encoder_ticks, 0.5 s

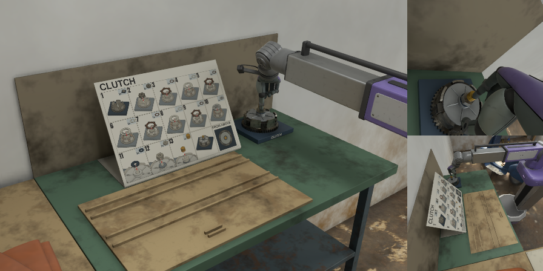R joints -9 93 235 -28 -67 51, 858 55 115, 2 -1 -100, 80 -60 2, 20, tips 15 20 122, 15 74 123, 6 36 87, -9 31 79, -18 32 70. Torso joints 637. Base. Camera -258 863 656, 80 -42 -44, -46 -89 1
1946,3106,235,1724,1285,2629,20,15,20,122,15,74,123,6,36,87,-9,31,79,-18,32,70,637,0,0,2048

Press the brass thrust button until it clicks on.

1967,3108,260,1742,1284,2605,20,15,20,122,15,75,123,6,36,86,-9,31,78,-18,32,70,638,0,0,2048
